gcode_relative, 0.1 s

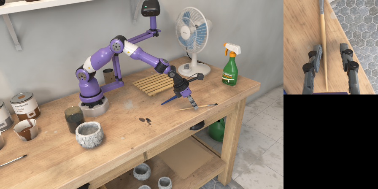R 330 380 37, 21 45 -87, 91 -42 0, 32. Camera 919 -218 589, -76 42 -51, 53 84 -9

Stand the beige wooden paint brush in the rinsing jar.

G91 G1 X-0.2 Y1.3 Z-1.9
